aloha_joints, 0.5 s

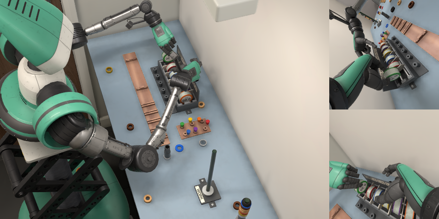R joints 47 25 -44 90 49 -45 57, 605 29 146, 1 76 -65, 100 -1 0, 74, tips 15 2 124, 24 91 125, 6 91 125, -10 40 66, -21 39 60. L joints 48 25 -22 78 71 -84 -88, 600 154 124, 40 -8 -91, 18 98 -1, 10, tips 15 -28 124, 16 -63 125, 7 -45 63, -10 -43 56, -22 -42 51. Torso joints 242. Base. Camera -47 -1054 1540, 27 53 -80, 89 -46 0
[0.846, 0.442, -0.382, 1.369, 1.241, -1.468, -1.542, 0.11, 0.015, -0.028, 0.124, 0.016, -0.063, 0.125, 0.007, -0.045, 0.063, -0.010, -0.043, 0.056, -0.022, -0.042, 0.051, 0.827, 0.429, -0.775, 1.566, 0.859, -0.779, 1.000, 0.77, 0.015, 0.002, 0.124, 0.024, 0.091, 0.125, 0.006, 0.091, 0.125, -0.010, 0.040, 0.066, -0.021, 0.039, 0.060, 0.242, 0.000, 0.000, 0.000]

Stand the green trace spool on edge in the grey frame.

[0.844, 0.436, -0.390, 1.352, 1.231, -1.454, -1.552, 0.00, 0.016, -0.039, 0.121, 0.017, -0.052, 0.122, 0.007, -0.044, 0.063, -0.010, -0.043, 0.056, -0.021, -0.042, 0.051, 0.826, 0.431, -0.773, 1.574, 0.856, -0.784, 1.006, 0.77, 0.015, 0.002, 0.125, 0.024, 0.091, 0.125, 0.006, 0.091, 0.125, -0.010, 0.040, 0.065, -0.021, 0.039, 0.060, 0.242, 0.000, 0.000, 0.000]
